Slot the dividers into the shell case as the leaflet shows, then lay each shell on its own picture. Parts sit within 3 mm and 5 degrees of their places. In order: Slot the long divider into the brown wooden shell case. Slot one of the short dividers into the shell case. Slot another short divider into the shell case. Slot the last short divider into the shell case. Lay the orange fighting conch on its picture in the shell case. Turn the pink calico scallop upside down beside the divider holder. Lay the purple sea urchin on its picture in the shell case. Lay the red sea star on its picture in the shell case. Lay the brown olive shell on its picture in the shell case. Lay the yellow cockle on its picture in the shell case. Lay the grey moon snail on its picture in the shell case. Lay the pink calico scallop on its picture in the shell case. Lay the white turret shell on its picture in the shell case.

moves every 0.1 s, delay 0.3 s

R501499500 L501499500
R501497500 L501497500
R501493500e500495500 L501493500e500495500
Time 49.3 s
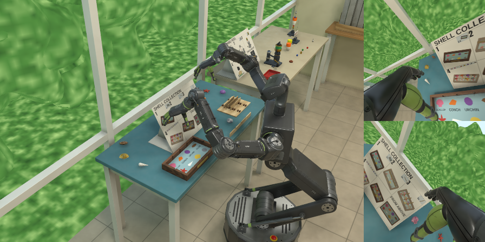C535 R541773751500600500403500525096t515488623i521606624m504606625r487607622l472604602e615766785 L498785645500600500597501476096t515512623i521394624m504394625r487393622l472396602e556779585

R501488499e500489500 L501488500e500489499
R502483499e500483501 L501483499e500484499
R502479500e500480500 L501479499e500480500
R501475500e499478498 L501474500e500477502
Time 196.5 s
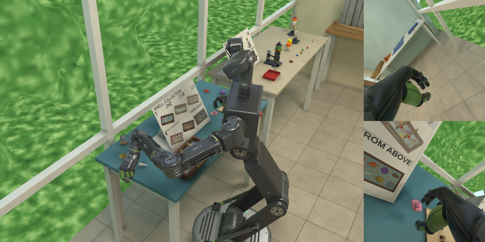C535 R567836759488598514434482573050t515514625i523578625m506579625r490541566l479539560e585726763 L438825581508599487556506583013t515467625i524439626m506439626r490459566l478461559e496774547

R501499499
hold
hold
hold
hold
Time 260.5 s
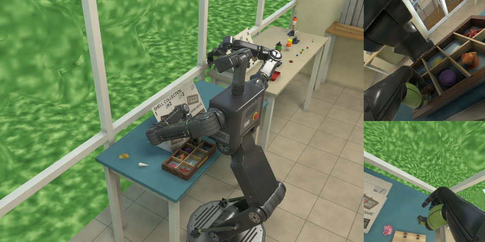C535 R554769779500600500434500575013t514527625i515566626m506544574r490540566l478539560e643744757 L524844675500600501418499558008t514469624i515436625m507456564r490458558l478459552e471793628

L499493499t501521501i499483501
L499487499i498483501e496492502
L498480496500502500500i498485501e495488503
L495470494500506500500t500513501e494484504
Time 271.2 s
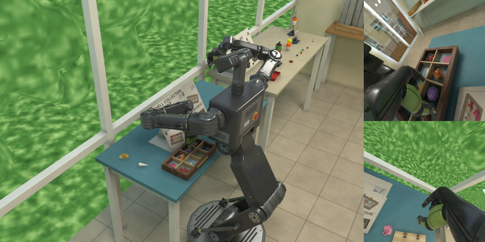C535 R554769779500600500434500575013t514527625i515566626m506544574r490540566l478539560e643744757 L513832660499600501472499596043t513494624i515416626m507456568r490459560l478459554e464770631

L495497489500468500500r500500502l500500502
L495496489500468500500m499500502r500500502l500500502
L495496488500467500500r500500502
L495496488500467500500
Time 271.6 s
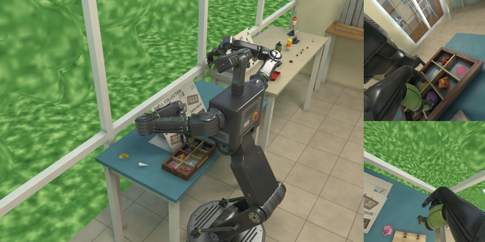C535 R554769779500600500434500575013t514527625i515566626m506544574r490540566l478539560e643744757 L510829655499600501431499572030t515485625i515422626m507457573r490459563l478461558e459769616

L495496488500468499500r500501501
L495497489500468499500e506494455
L495498489500469500500r500501501e509493458
L496499490500471501500e511496460
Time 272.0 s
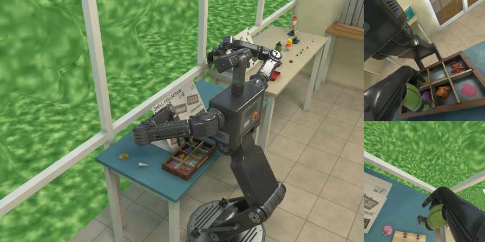C535 R554769779500600500434500575013t514527625i515566626m506544574r490540566l478539560e643744757 L508828650499600500405499530029t515484625i515422626m506457574r490459565l478461560e458768596

L497504491500477500500e510497467
L498508494501484500500
L499508497501491500500
L500507498500497500500
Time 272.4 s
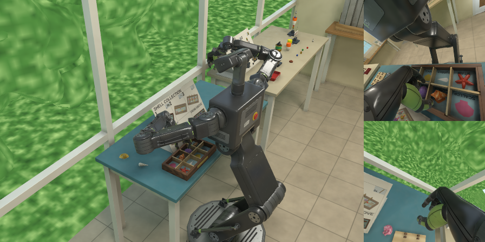C535 R554769779500600500434500575013t514527625i515566626m506544574r490540566l478539560e643744757 L506828646499600500401499484029t515484625i515422626m506457574r490460566l478461560e462766578

hold
hold
hold
hold
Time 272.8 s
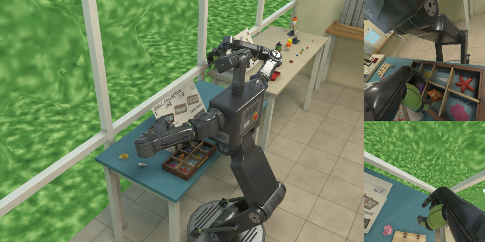C535 R554769779500600500434500575013t514527625i515566626m506544574r490540566l478539560e643744757 L505831645499600500404500473029t515484625i515422626m506457574r490460566l478461560e464766572

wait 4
L500501500t501497499i500502499
L500503499t500493499i500507499m500500498r500500498l501500498
L500504498t500498500i500502500m501500500r501500500l501500500
L499504499t500495500i500505500m500500499r500500499l501500499
L498504499500501500500t500499500i500501500m500500501r500500501l500500501
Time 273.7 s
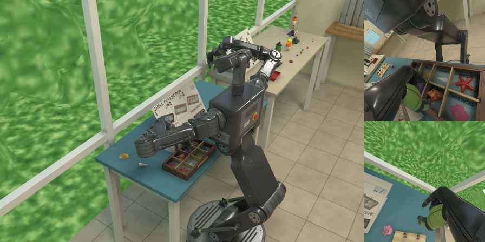C535 R554769779500600500434500575013t514527625i515566626m506544574r490540566l478539560e643744757 L505832645499600500404499473029t515483625i515423625m506457574r490460566l478461560e464766572

L499504499t500494499i500506499m500500499r500500499l500500499
L499504499t500502500i500499500m500500501r500500501l500500501
L499504499
L499505498
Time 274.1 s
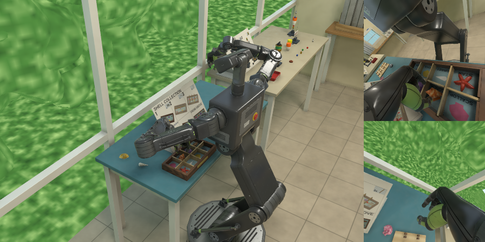C535 R554769779500600500434500575013t514527625i515566626m506544574r490540566l478539560e643744757 L505834645499600500403499474021t515478624i515428625m506457573r490460565l479461559e464767572

L500505499501501500500
L500504499
L501504499
L501504499
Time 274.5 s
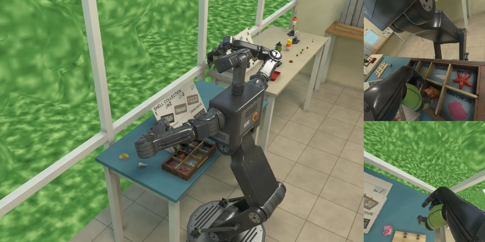C535 R554769779500600500434500575013t514527625i515566626m506544574r490540566l478539560e643744757 L504836645500600500403499474022t515479624i516427625m506457574r490460566l479461560e464768572

L501504499
L500504499
L500504499
L500505499
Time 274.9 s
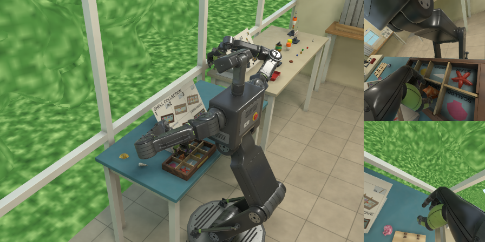C535 R554769779500600500434500575013t514527625i515566626m506544574r490540566l478539560e643744757 L504838645500600501403500475023t515480624i516427625m506457574r490460566l479461560e464769573

L501505499
L501504499
L501504499
L500504499
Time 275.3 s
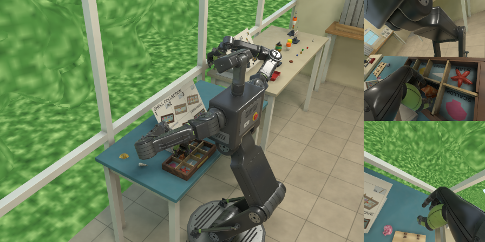C535 R554769779500600500434500575013t514527625i515566626m506544574r490540566l478539560e643744757 L504840645500600500403500475023t515480624i516427625m506457574r490460566l479461560e464770573

L500504499
L500503499
hold
L501500498i499499500
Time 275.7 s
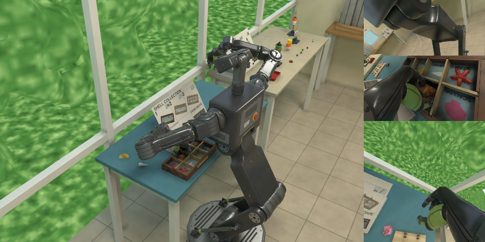C535 R554769779500600500434500575013t514527625i515566626m506544574r490540566l478539560e643744757 L504843645500600501403500475023t515480624i516427625m506457574r490460566l479461560e464771573

hold
Li499499501
hold
Lt500495500i500504500
Li500507500
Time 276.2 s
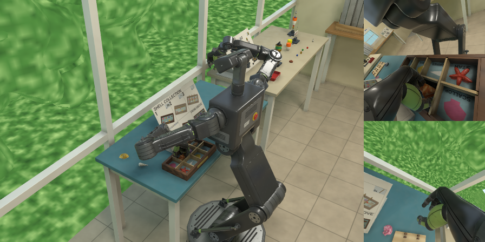C535 R554769779500600500434500575013t514527625i515566626m506544574r490540566l478539560e643744757 L504844645500600501403500475023t515480624i515426626m506457574r490460566l479461560e464771573

Lt500495500i501507500
Lt500496500i500506500
Lt500501500i500503499
Lt500496499i500506498m500500499r500500499l500500499
Lt500494499i501508498m500500497r500500497l500500497
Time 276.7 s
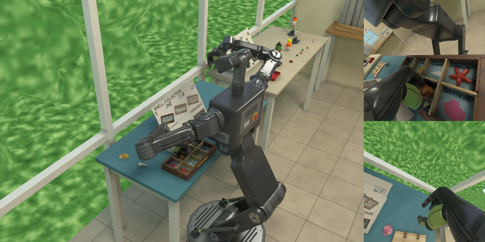C535 R554769779500600500434500575013t514527625i515566626m506544574r490540566l478539560e643744757 L504844645500600500403500475016t515475624i515431626m506457574r490460566l479461560e464771573

Lt501492499i501506499
Lm500500497r500500497
Lt501493498i501506499m500500497r500500497l501499498
Lm500500497l501499498
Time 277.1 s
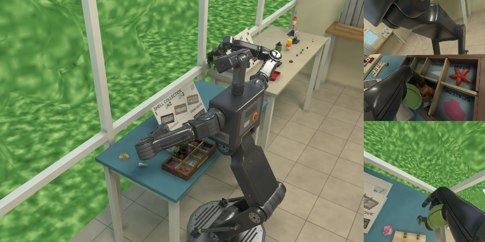C535 R554769779500600500434500575013t514527625i515566626m506544574r490540566l478539560e643744757 L504844645500600500403500475015t515476624i515434625m506457572r490460564l478461558e464771573

Lm500500497r500500497l501499498
Lm500500497l500500498
Li501507498m500500497r500499498l500500498
hold
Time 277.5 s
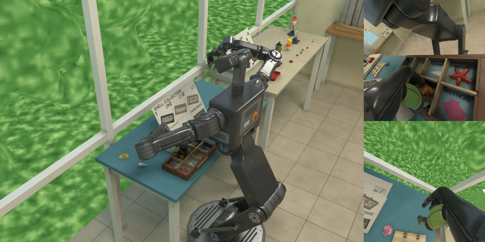C535 R554769779500600500434500575013t514527625i515566626m506544574r490540566l478539560e643744757 L504844645500600500403500475015t515475624i515433626m506457569r490460561l479460555e464771573

L501498500500499500500
L501497501500497500500t501493499m500499499r500499499l500499499
L501498502500495501500
L501500502
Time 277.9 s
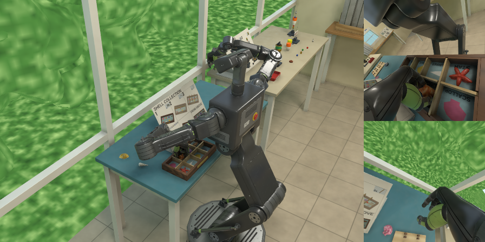C535 R554769779500600500434500575013t514527625i515566626m506544574r490540566l478539560e643744757 L504844645500600500403500475015t515475624i515434625m506457566r490459559l479460553e464771573

L501502500r499499499
L500503499
L500502499
hold
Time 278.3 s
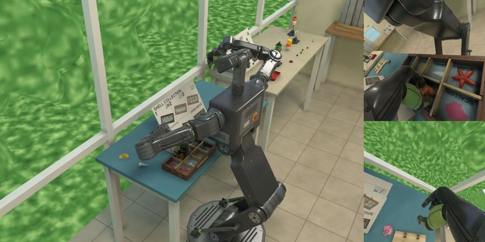C535 R554769779500600500434500575013t514527625i515566626m506544574r490540566l478539560e643744757 L504843646499600500405499470016t516475624i515434625m506456565r490458558l478459552e464771573

L500499499
hold
hold
hold
hold
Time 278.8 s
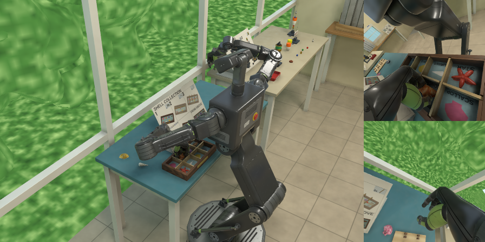C535 R554769779500600500434500575013t514527625i515566626m506544574r490540566l478539560e643744757 L504844646499600500404499470016t516475624i515434625m506456565r490458558l478459552e464772574

hold
Lt500495499i500504499
L501499499t500499500i500501500
L501498499t500502500i500498500
L500498499t500504500i500496500
L500497499
L501495499
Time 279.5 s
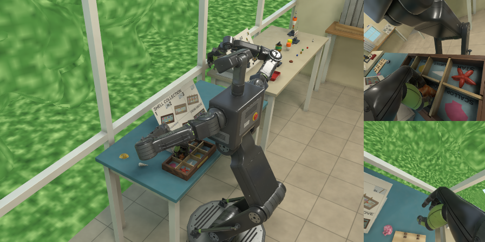C535 R554769779500600500434500575013t514527625i515566626m506544574r490540566l478539560e643744757 L504844646499600500404499470016t516476624i515433625m506456565r490458558l478459552e464772573

L501492499t501500500
L501487499t500499500i500498500
L501477499i500498500m500500502r500500502l500500502
L500468499t499500500m500501505r500500503
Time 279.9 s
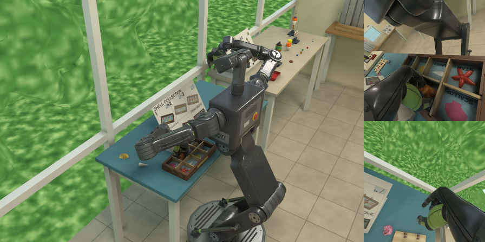C535 R554769779500600500434500575013t514527625i515566626m506544574r490540566l478539560e643744757 L504843646499600500404499470021t515479624i515431625m506456565r490458558l478459552e464771573

L500470499m500500506r500500504l501503503
L500477499i500499500m500500506r500500504l501502503
L500485499m500500505r500500502l500500503
L500492499r500500502l500500503
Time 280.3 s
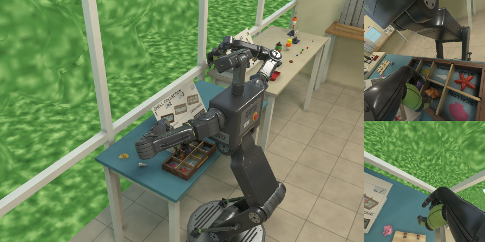C535 R554769779500600500434500575013t514527625i515566626m506544574r490540566l478539560e643744757 L504833646499600500405499470021t516478624i515428625m506456567r490458559l478459554e464768571

Lr500500502
L501498499l501501502
L501499499r500501501
Lr500501501
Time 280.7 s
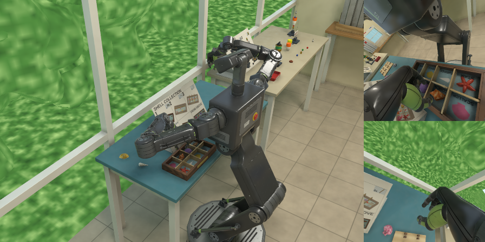C535 R554769779500600500434500575013t514527625i515566626m506544574r490540566l478539560e643744757 L504826646499600500405499470022t515479624i515427625m506456573r490458563l478460557e464766570

hold
Lr500501501 B494505500
B483513500
L501499496 B471521500
B461527500
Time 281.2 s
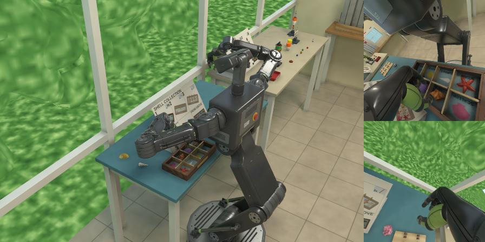C535 R554769779500600500434500575013t514527625i515566626m506544574r490540566l478539560e643744757 L504826646499600500405499470022t515479624i515427625m506456574r490459565l479461559e464765570

B455532500
B452534500
B454533500
B459529501
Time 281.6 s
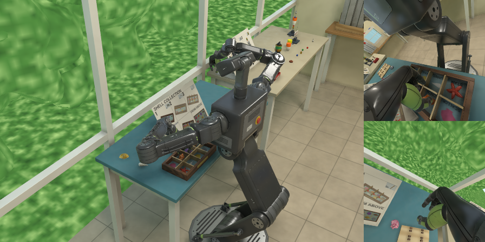C535 R558769766500600500434500575013t514527625i515566626m506544574r490540566l478539560e647744743 L508826633499600500405499470022t515479624i515427625m506456574r490460566l479461559e469765556

B467524501
B477517500
B488508500
hold
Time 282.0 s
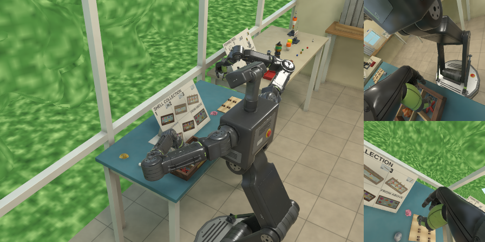C535 R565768740500600500434500575013t514527625i515566626m506544574r490540566l478539560e654744720 L515826608499600501405499470022t515479624i515427625m506456574r490460566l479461559e475766533

hold
hold
hold
hold
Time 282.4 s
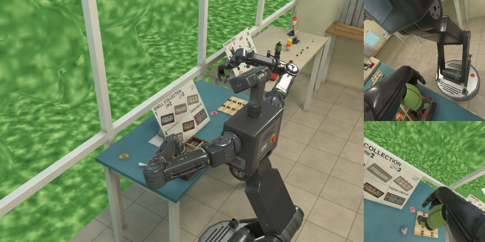C535 R567768733500600500434500575013t514527625i515566626m506544574r490540566l478539560e656744712 L517826600499600501405499470022t515479624i515427625m506456574r490460566l479461559e477766525

hold
hold
hold
L496500508502500501500t500498500i500501500
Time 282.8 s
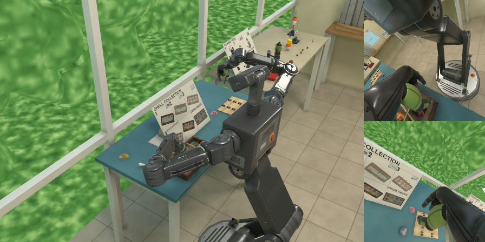C535 R567769734500600500434500575013t514527625i515566626m506544574r490540566l478539560e656744712 L517826601499600500405499470022t515479624i515427625m506456574r490460566l479461559e478766526

L491501518506500502500
L484503530509499503500t500493499i500506499m500500498r500500498l500499498
L480505537511499503500t500499500i499500500m500500501r500500501l500499500
L482509534511499503500t500496499i500504499m500500499r500500499l500500499
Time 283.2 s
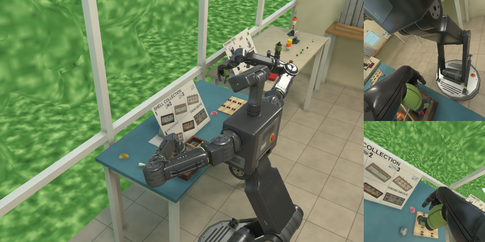C535 R567769734500600500434500575013t514527625i515566626m506544574r490540566l478539560e656744712 L516826602498600502405499470022t515479624i515427625m506456574r490460566l479461559e477766526

L487512524508499503500t500501501i500501501m500500501r500500501l500500501
R501498498 L493510512505500502500t500498500i500502500
L498507504t500495499i500505499m500500497r500500497l501500498
L500503500t500501500i499500500m500500501r500500501l501500501
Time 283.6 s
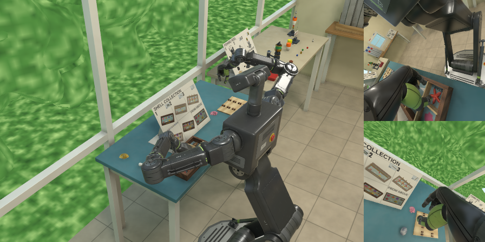C535 R567769734500600500434500575013t514527625i515566626m506544574r490540566l478539560e656744712 L509829617494599516405499469016t515475624i515430625m506457574r490460566l478460559e475769533

Li500499501r500500501
hold
hold
hold
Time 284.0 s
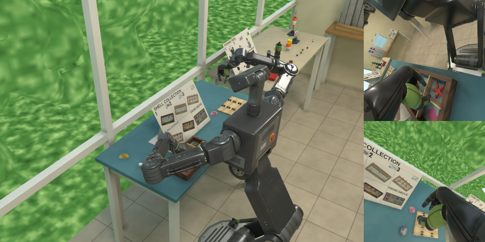C535 R567769734500600500434500575013t514527625i515566626m506544574r490540566l478539560e656744712 L507833621493598520405499469011t515471623i515434624m507457572r490460564l479461558e475771535

L500502499500499500500
L500504499
L500504499
L501504499e499498500
L501505498501499500500
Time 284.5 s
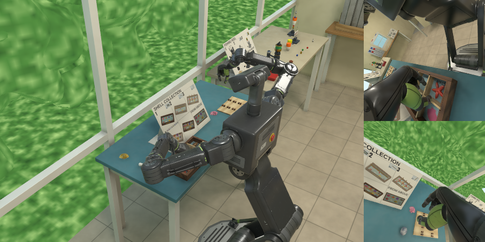C535 R567769734500600500434500575013t514527625i515566626m506544574r490540566l478539560e656744712 L506833621492598520405499468016t515475624i515431626m507457574r490460566l479461560e475771535

L500504499
L500504499
L500504499
L500504499
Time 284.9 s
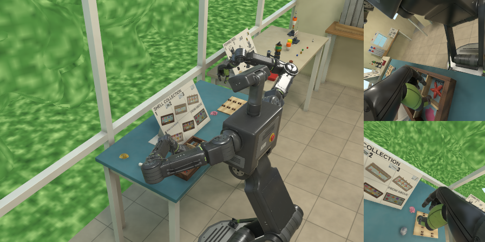C535 R567769734500600500434500575013t514527625i515566626m506544574r490540566l478539560e656744712 L506835621492598520406499467016t515475624i515431626m507457574r490460566l479461560e475771535

L500504499
L500505499
L500505499
L501504499
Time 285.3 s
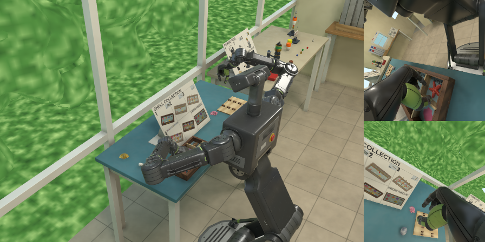C535 R567769734500600500434500575013t514527625i515566626m506544574r490540566l478539560e656744712 L506837621492598520406499467016t515475624i515431626m507457574r490460566l479461560e475772535

L501504499
L500504499
L500504499
L500504499
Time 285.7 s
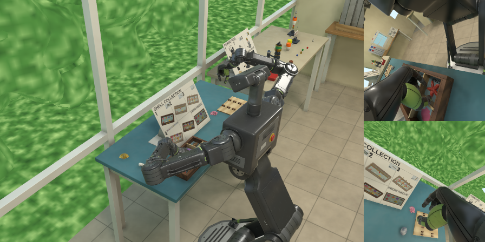C535 R567769734500600500434500575013t514527625i515566626m506544574r490540566l478539560e656744712 L506840621492598520406499467016t515475624i515431626m507457574r490460566l479461560e475773536

L500504499
L501504499
L501505499
L500505499
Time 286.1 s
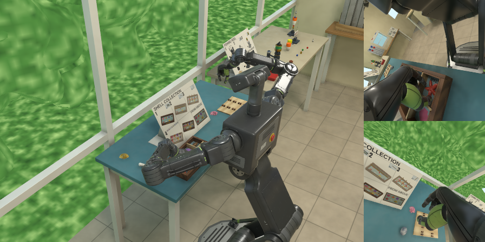C535 R567769734500600500434500575013t514527625i515566626m506544574r490540566l478539560e656744712 L506842621492598520406499467016t515475624i515431626m507457574r490460566l479461560e475774536

L500504499
hold
hold
Lt500496501i500506500
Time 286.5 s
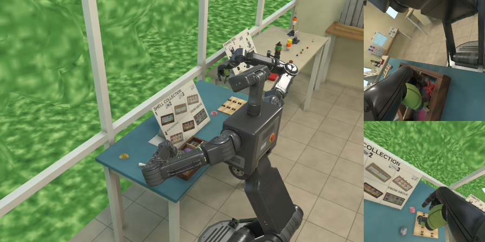C535 R567769734500600500434500575013t514527625i515566626m506544574r490540566l478539560e656744712 L506844621492598520406499467016t515475624i515431626m507457574r490460566l479461560e475775536

hold
Lt500495500i500507500
Lt500499499
Lt501494498i501508498m500500499r500500499l500500499
Lt501491498i502511497m500500497r500500497l500500497
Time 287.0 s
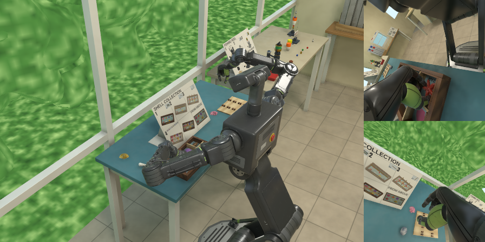C535 R567769734500600500434500575013t514527625i515566626m506544574r490540566l478539560e656744712 L506845621493598521406500467013t515473625i515432626m507457574r490460566l479461560e475776536

L499500499
Lm500500497r500500497
Lm500500497r500500497l501500498
Lm500500497l501499498
